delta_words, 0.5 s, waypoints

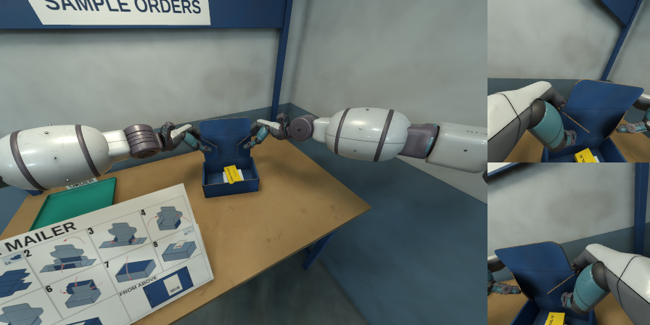R 8 388 598, -75 66 -8, -20 -10 98, 17, tips 20 37 152, 30 73 153, 5 75 153. L -150 386 570, 72 67 19, 17 11 -98, 19, tips 20 -36 152, 30 -75 153, 6 -75 153. Base. Head 3 40. Camera 567, 0 64 77, 100 0 0

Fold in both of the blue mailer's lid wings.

R left 10 up 1 away 5 cw 2 close 17t501510499i500492499m501496500 L right 6 up 1 away 8 ccw 2 close 16t502490499i500508498m500504500 B500500500
